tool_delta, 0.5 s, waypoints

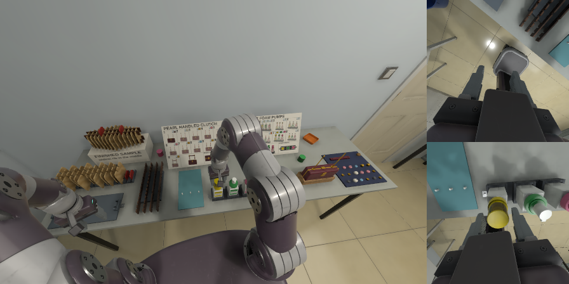R 25 742 419, 0 100 1, 97 0 24, 54. L -438 615 185, 1 100 0, 85 0 53, 54. Base. Camera 915, 0 73 69, 100 0 0

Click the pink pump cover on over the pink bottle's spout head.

R477551422500500506500 L500500500 B500500500
